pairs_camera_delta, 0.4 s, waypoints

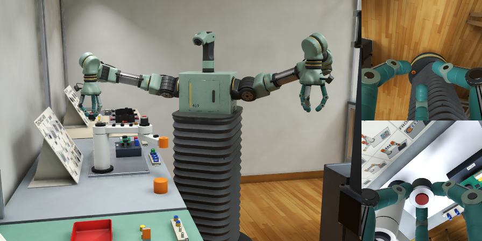R -416 -32 1803, 0 98 18, 86 -10 49, 27, tips 0 -22 146, 20 11 146, -17 10 146. L 503 -50 1487, 0 98 18, -60 15 -78, 34, tips 0 25 147, 22 -13 147, -21 -12 147. Base. Camera 522, -1 -98 -18

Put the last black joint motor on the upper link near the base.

R: position x=+68 y=-15 z=-120 rotation rx=-0.3 ry=-16.6 rz=-3.2 grip=-14 thumb thumb_x=+0 thumb_y=+17 thumb_z=-9 index index_x=-23 index_y=-14 index_z=-14 middle middle_x=+22 middle_y=-12 middle_z=-13 | L: position x=+1 y=+0 z=+0 rotation rx=+0.0 ry=+0.0 rz=+0.1 grip=+1 thumb thumb_x=+0 thumb_y=+1 thumb_z=+1 index index_x=+0 index_y=+0 index_z=+0 middle middle_x=+0 middle_y=+0 middle_z=+0 | base forward=+0 left=+0 turn_left=+0.0
